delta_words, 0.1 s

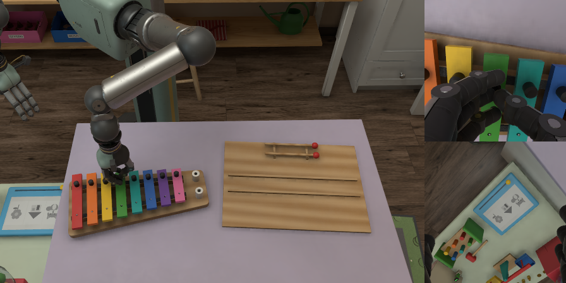R -612 1007 952, 0 100 1, 78 0 -63, 126, tips 0 -75 145, 23 74 147, 0 74 147, -23 74 147. L -278 1119 749, -1 100 1, 98 0 18, 0, tips 0 7 144, 23 1 145, 0 -7 148, -23 1 145. Base. Camera 1210, 0 79 62, 100 -1 0

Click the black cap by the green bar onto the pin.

R right 1 up 2 away 2 tipaway 0 L right 36 up 5 away 6 tipaway 0t500496499i500498500m500506497r500498500 B500500500
